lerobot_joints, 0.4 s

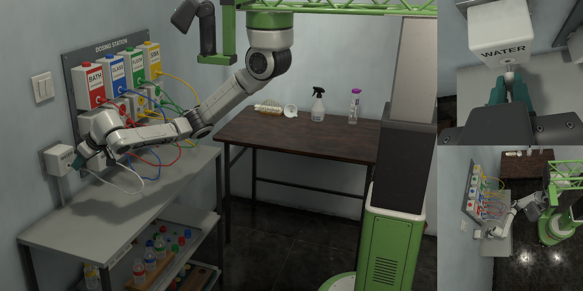R joints 15 45 -81 97 6 -87 70, 913 249 190, 67 0 -74, 0 -100 0, 14. Torso joints 535. Base. Camera -61 1290 842, 37 -84 -40, -92 -39 -2
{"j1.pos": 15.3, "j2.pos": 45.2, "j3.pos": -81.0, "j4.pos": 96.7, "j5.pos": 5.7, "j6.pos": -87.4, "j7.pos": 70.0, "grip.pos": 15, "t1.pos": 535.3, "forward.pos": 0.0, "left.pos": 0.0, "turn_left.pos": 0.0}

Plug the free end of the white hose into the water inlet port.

{"j1.pos": 14.8, "j2.pos": 46.3, "j3.pos": -80.1, "j4.pos": 94.4, "j5.pos": 7.4, "j6.pos": -85.2, "j7.pos": 68.5, "grip.pos": 0, "t1.pos": 535.3, "forward.pos": -0.2, "left.pos": 0.0, "turn_left.pos": 0.0}
